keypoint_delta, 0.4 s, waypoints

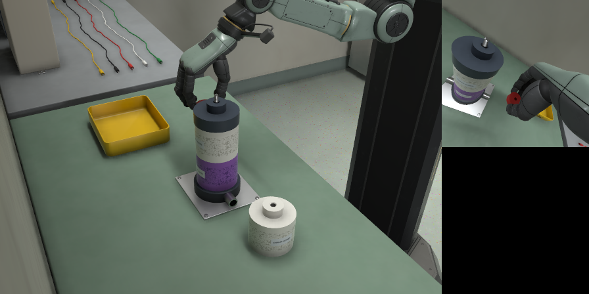R -38 539 974, 0 100 0, -94 0 -33, 28, tips 20 31 148, 27 79 150, 5 79 150, -16 73 146. Camera 1516, 0 56 83, 100 0 0

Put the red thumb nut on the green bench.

R500570510488500491512500510t499514497i500491498m500494498r500500500
